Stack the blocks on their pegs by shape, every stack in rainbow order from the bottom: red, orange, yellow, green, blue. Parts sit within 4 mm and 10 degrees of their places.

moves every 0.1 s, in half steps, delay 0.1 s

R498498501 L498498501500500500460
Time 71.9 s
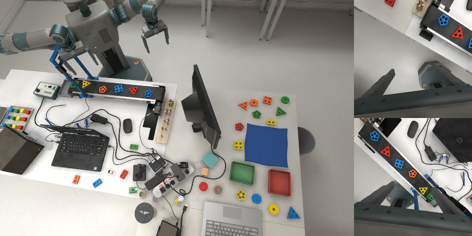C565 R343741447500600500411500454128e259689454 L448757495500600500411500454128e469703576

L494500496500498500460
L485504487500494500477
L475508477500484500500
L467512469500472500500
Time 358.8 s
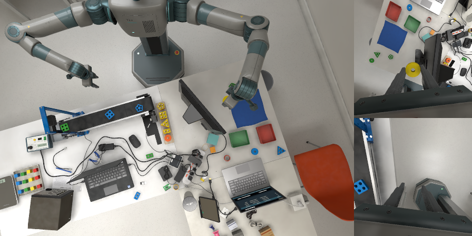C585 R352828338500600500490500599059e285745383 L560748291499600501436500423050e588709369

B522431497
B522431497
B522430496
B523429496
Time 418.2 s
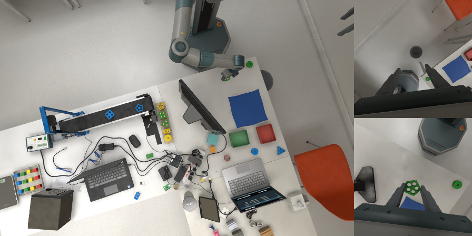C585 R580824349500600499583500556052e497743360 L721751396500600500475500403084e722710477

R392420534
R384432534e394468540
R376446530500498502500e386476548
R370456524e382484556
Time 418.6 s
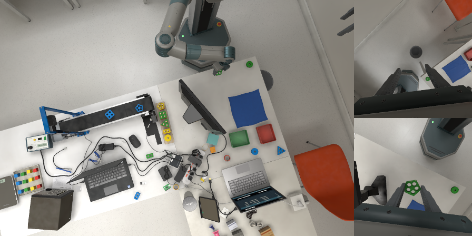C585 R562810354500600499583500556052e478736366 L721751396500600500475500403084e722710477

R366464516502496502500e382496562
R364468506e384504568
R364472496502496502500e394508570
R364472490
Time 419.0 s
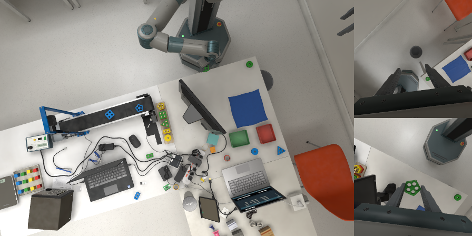C585 R540803356500600499582500557052e457734377 L721751396500600500475500403084e722710477

R366474486500496502500
R366474480
R368478474500496502500
R368480470500496502500
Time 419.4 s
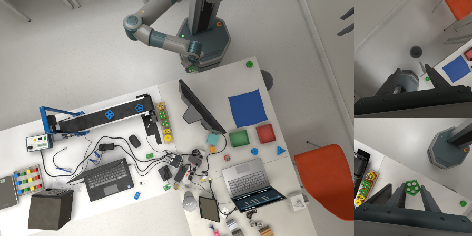C585 R516799354500600499581500559052e439737390 L721751396500600500475500403084e722710477

R370484464498496502500
R372490456498496502500e458512552
R376498446498496502500
R384504436500496502500
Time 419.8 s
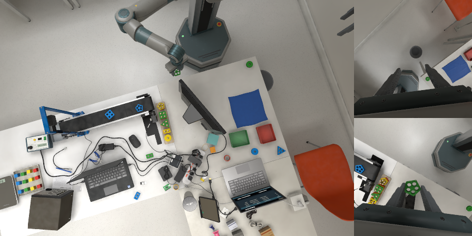C585 R493796347500600499579501561052e429740401 L721751396500600500475500403084e722710477

R398518422498494502500
R414534410498494502500
R434556404
R450574404498496502500
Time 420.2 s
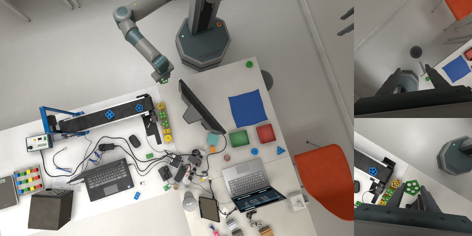C585 R475799334500600500577500564052e427742403 L721750396500600500475500403084e722710477

R466592410496496502500
R476602416496496502500
R486608422496496500500e546522446
R490612426496496500500e552524442
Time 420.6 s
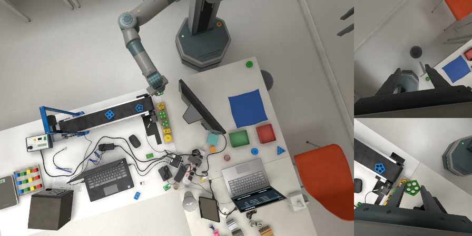C585 R467814318500600500576500565052e433745396 L721751395500600500475500403084e722710477

R494610432496496500500
R498604440
R500590452
R502574464
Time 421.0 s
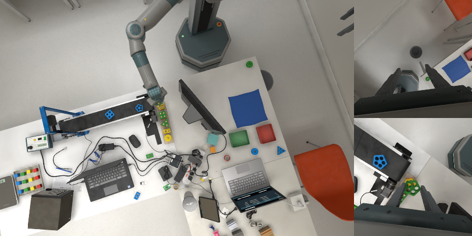C585 R466833305500600499574500567052e442750386 L721751395500600500475500403084e722710477

R504554480
R504536490
R502518498
hold
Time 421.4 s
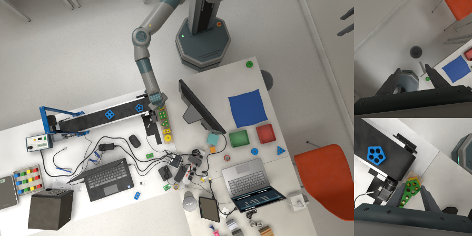C585 R466844300500600498574501567052e447755382 L721751395500600500475500403084e722710477

hold
hold
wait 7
R504496504
hold
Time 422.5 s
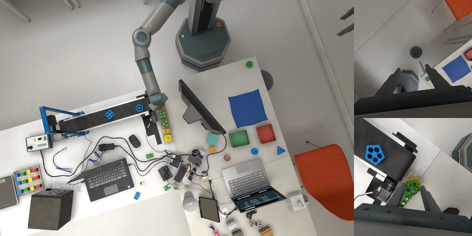C585 R466845300500600498574501567052e447755382 L721751395500600500475500403084e722710477

hold
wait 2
R502498504502500500500
R504500506
R504504506
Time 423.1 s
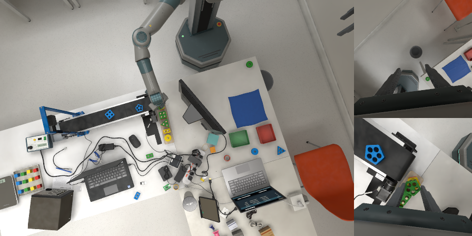C585 R466845300500600498574501567052e447755382 L721750395500600500475500403084e722710477

R502508504
R502510502
R502510502
R500510502
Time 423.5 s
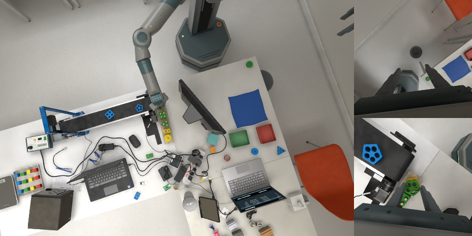C585 R467846301500600499574501567052e447756382 L721750395500600500475500403084e722710477

R500512502
R500514504
R500514502
R500512502
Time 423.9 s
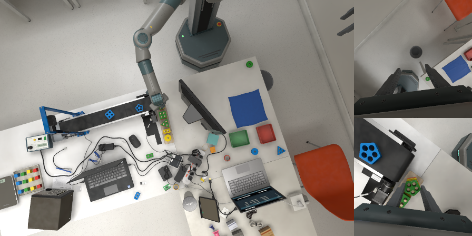C585 R467849301500600499574501567052e448757381 L721750395500600500475500403084e722710477

R500510502500500500510
R500508502500500500509
hold
hold
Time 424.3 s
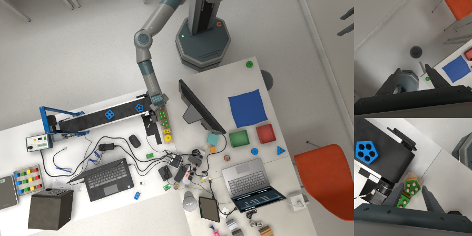C585 R467851301500600499574501567062e449758381 L721751395500600500475500403084e722710477

hold
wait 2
R500478504
R500456504
R500420508
